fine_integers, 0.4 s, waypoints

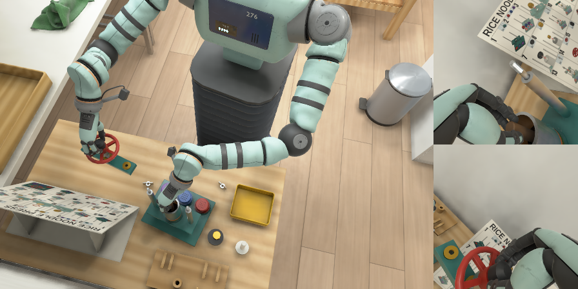R 530 -211 375, 0 0 -100, 99 16 0, 20, tips 13 20 104, 20 52 106, 5 53 105. L 554 -12 190, 0 0 -100, -96 27 0, 9, tips 13 -25 105, 20 -47 105, 5 -47 106. Base. Camera 768 227 1164, -42 -17 -89, -41 91 1
52960,-21067,37481,20303,23956,31,2003,1259,1988,10435,1966,5201,10562,484,5302,10542,55383,-1184,18998,-18901,25031,38,883,1309,-2532,10491,2015,-4694,10548,524,-4658,10615,0,0,0

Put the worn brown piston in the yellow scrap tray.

52919,-21043,37761,20297,23947,4,509,1441,4005,9826,1843,4092,10149,499,4306,10031,55371,-1177,21195,-18903,25029,23,0,1322,-3859,10163,1915,-4251,10399,467,-3965,10295,5,3,0
